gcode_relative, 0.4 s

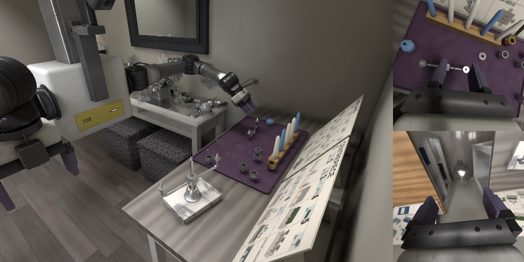R 500 -340 332, 0 0 -100, 0 100 0, 94. L 494 543 158, 70 11 -71, 16 -99 1, 46. Base. Camera 905 -400 593, -55 68 -48, 79 62 -2

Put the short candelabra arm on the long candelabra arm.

T2 G91 G1 X-0.2 Y27.1 Z-73.1
